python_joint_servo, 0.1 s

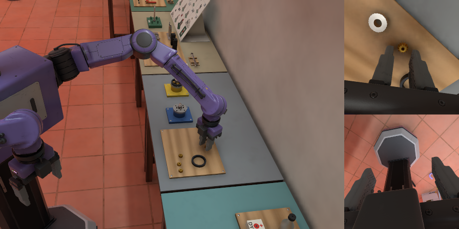R joints 144 40 61 128 101 90 -134, 342 -106 244, 0 0 -100, 0 -100 0, 94. L joints 113 53 32 68 -39 -72 -89, 552 488 25, 0 0 -100, 94 -33 0, 27. Torso joints 777. Camera 863 -378 956, -37 66 -65, 84 53 7
right.servo_j([2.506, 0.700, 1.070, 2.238, 1.759, 1.575, -2.336])
right.gripper.move(0.094)
left.servo_j([1.964, 0.917, 0.565, 1.194, -0.689, -1.254, -1.551])
left.gripper.move(0.027)
torso.move(0.777)

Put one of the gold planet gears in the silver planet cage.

right.servo_j([2.506, 0.701, 1.069, 2.240, 1.758, 1.573, -2.333])
left.servo_j([1.917, 0.920, 0.601, 1.177, -0.711, -1.239, -1.556])
torso.move(0.778)
